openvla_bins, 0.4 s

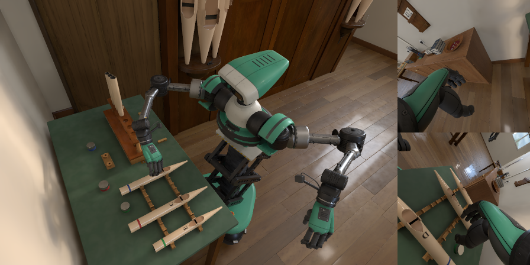R -218 172 1106, -25 81 54, 75 51 -42, 42, tips 15 18 125, 22 75 126, 4 75 125, -13 76 122, -28 78 110. L 381 354 828, -7 70 71, 33 -65 68, 62, tips 15 -9 125, 21 -85 126, 4 -86 125, -12 -86 122, -26 -84 111. Base. Camera 1093, 6 -71 -70

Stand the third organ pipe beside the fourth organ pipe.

179 192 89 144 154 129 113 128 128 128 128 128 128 128 128 128 128 128 128 128 128 128 128 128 128 128 128 128 164 128 128 128 128 128 128 128 128 128 128 128 128 128 128 128 128 128 128
